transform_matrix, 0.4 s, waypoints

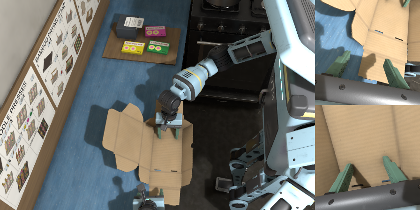R 443 0 817, -2 26 -97, 99 10 0, 65. L 475 277 847, 7 -69 -72, -98 -17 6, 72. Base. Camera 372 657 2048, 10 -55 -83, -99 -16 -1
right matrix: -0.098 0.995 -0.025 0.443 0.961 0.101 0.257 0.000 0.258 0.001 -0.966 0.817; gripper: 0.065
left matrix: 0.164 -0.984 0.072 0.475 -0.706 -0.168 -0.688 0.277 0.689 0.062 -0.722 0.847; gripper: 0.072
base: 0.000 0.000 0.000

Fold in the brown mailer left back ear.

right matrix: -0.095 0.995 -0.029 0.441 0.963 0.100 0.250 -0.003 0.251 -0.004 -0.968 0.804; gripper: 0.066
left matrix: 0.091 -0.994 0.060 0.505 -0.710 -0.107 -0.696 0.280 0.698 0.020 -0.715 0.836; gripper: 0.032
